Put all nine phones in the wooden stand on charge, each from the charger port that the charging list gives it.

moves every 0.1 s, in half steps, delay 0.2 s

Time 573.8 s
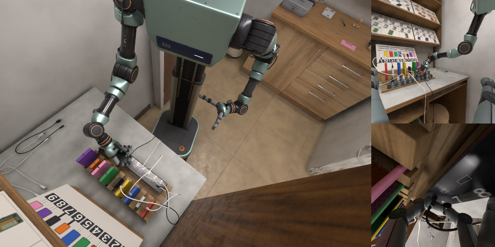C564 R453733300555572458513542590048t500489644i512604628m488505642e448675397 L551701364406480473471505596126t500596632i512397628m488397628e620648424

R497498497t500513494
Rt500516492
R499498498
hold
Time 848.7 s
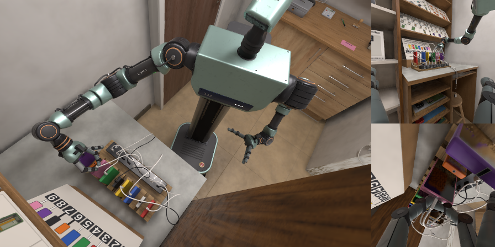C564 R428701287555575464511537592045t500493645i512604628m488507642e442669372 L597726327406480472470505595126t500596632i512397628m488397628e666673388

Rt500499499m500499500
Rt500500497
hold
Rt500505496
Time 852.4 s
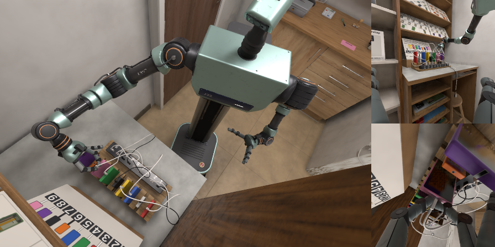C564 R427701287555575464510537592046t500492644i512604628m488507644e441668372 L597726327406480472470505595126t500596632i512397628m488397628e666673388

hold
hold
hold
R495498507
R497498505
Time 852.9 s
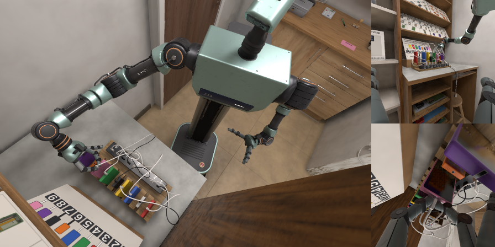C564 R427701287556575464510537592046t500492644i512604628m488507644e441668372 L597726326406480472470505595126t500596632i512397628m488397628e666673388

R500498503
R501498502
R501498502
hold
hold
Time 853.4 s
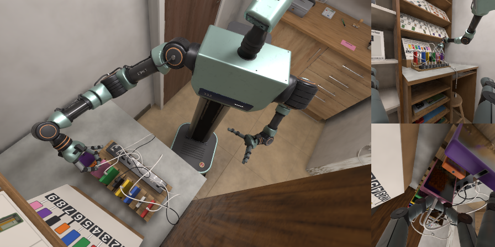C564 R427701287555575464510537592045t500493644i512604628m488507644e442669372 L597726327406480472471505595126t500596632i512397628m488397628e666673388

hold
Rt500497500m500507501
Rt500493500m500512502
Rt500491500m500512501
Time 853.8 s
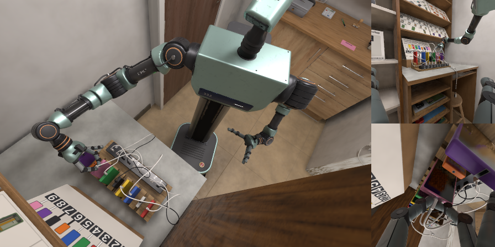C564 R427701287555575464510537592045t500493644i512604628m488508644e442669372 L597726327406480472471505595126t500596632i512397628m488397628e666673388

Rt500492500m500511501
Rt500500501m500509502
Rt500504500m500506503
Rt500505500m500502504
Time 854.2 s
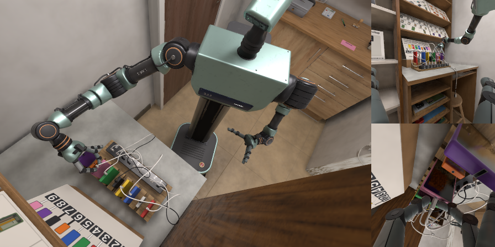C564 R427701287555575464510537592058t500485644i512604628m488516644e441668372 L597726327406480472471505595126t500596632i512397628m488397628e666673388

Rm500498503
Rt500502500m500496503
Rm500496501
Rm500497499
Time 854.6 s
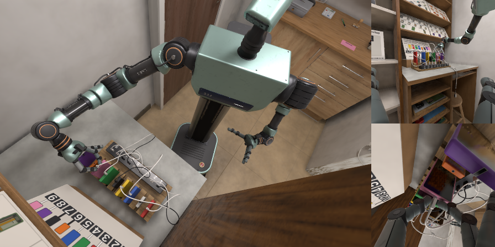C564 R427701287555575464510537592054t500489644i512604628m488515646e441668372 L597726327406480472470505595126t500596632i512397628m488397628e666673388

Rm500500497
Rm500506498
Rm500509498
R504494502m500504500
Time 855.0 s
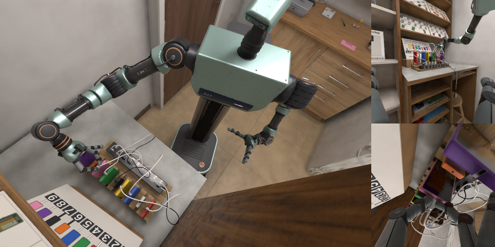C564 R427701287555575464510537592050t500490644i512604628m488511645e442669372 L597726327406480472470505595126t500596632i512397628m488397628e666673388

R504492499m500503502
R504490499m500499502
R504490499t500499500m500497501
Rt500499501m500496501
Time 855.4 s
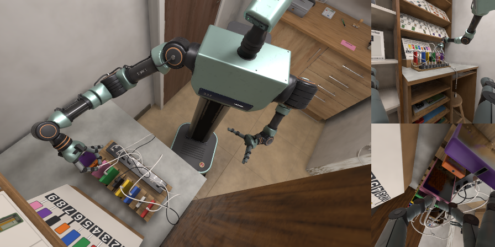C564 R427701287555575464510537592053t500490644i512604628m488517644e441668372 L597726327406480472470505595126t500596632i512397628m488397628e666673388

hold
Rt500499501
hold
Rm500508500
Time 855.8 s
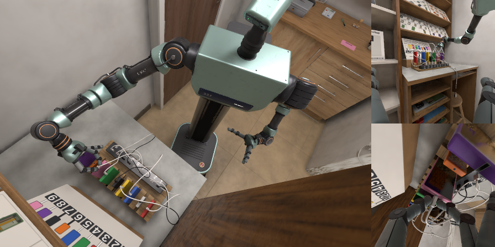C564 R428700287555575464510537592053t500488645i512604628m488513646e441668372 L597726327406480472470505595126t500596632i512397628m488397628e666673388

hold
hold
hold
hold
hold
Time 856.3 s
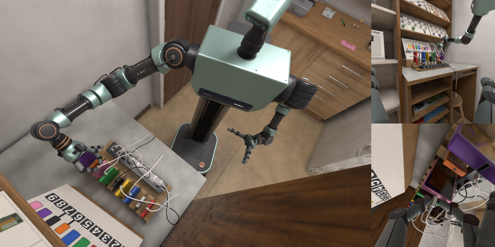C564 R428700287555575464510537592057t500488646i512604628m488521646e441668372 L597726327406480472470505595126t500596632i512397628m488397628e666673388

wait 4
R503496500502500506500
R503496500505500512500
R503496500506498513500
R504496499506498513500
R503494497506498513500
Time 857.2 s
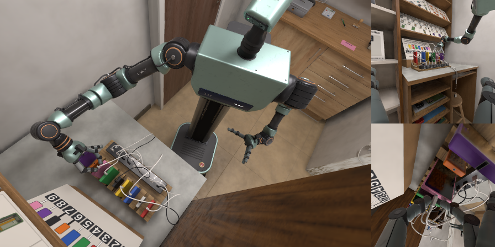C564 R428700287552578465509536593057t500488646i512604628m488521646e441668372 L597726327406480472470505595126t500596632i512397628m488397628e666673388

R503494500506498513500
R503496500505498512500
R503496500506498511500
R504496499507498512500
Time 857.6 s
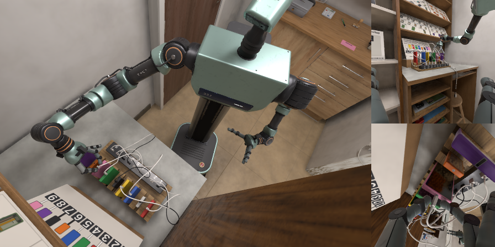C564 R428699286544585470504532595057t500488646i512604628m488521646e442669370 L597726327406480472470505595126t500596632i512397628m488397628e666673388

R504496499505500512500
R503496500502500509500
hold
hold
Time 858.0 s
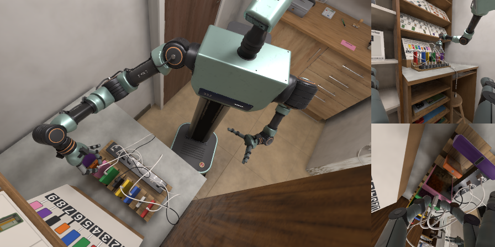C564 R428699286537589474500528596057t500488646i512604628m488521646e443670368 L597726327406480472470505595126t500596632i512397628m488397628e666673388

hold
hold
Rt500503500
hold
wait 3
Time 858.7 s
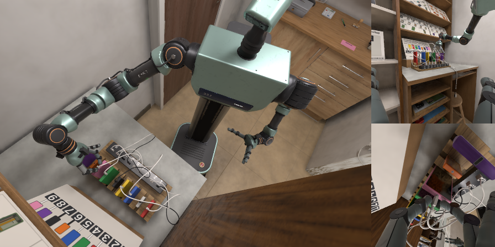C564 R428699286536590474500528596055t500490646i512604628m488521646e443670368 L597726327406480472470505595126t500596632i512397628m488397628e666673388

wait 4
R504498505
R505498506
R505498506
hold
Rt500501499
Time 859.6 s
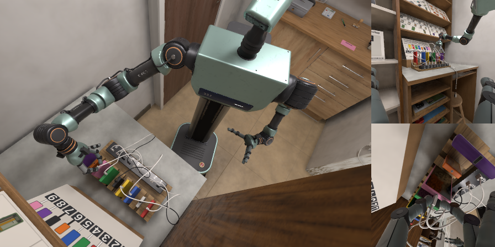C564 R428699286536590474500528596055t500491646i512604628m488521646e443670369 L597726327406480472470505595126t500596632i512397628m488397628e666673388

hold
Rt500502499
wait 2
R501496502
Rt500500501
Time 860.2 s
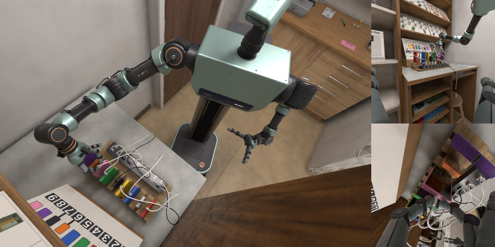C564 R429699287536590474500528596054t500492645i512604628m488521646e443670369 L597726327406480472470505595126t500596632i512397628m488397628e666673388

Rt500499501
hold
Rt500499500
Rt500500499
Rm500498501
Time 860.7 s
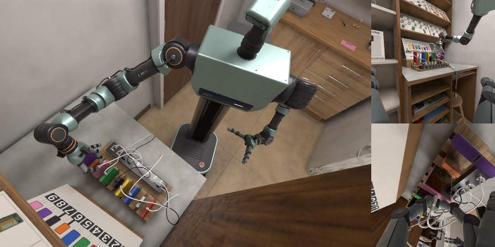C564 R429699287536590474500528596054t500491646i512604628m488521646e443670369 L597726327406480472470505595126t500596632i512397628m488397628e666673388

Rm500488499
Rt500501499m500488499
Rt500502500m500487498
Rm500491498
Rt500502500m500492498
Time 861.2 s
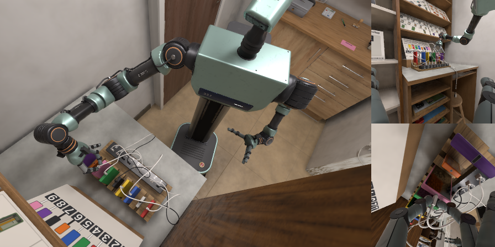C564 R429699287536590474500528596050t500491645i512604628m488513646e443670369 L597726327406480472470505595126t500596632i512397628m488397628e666673388

Rt500503500m500489497
Rt500505498m500487495
Rt500507496m500485493
Rt500509494m500484492
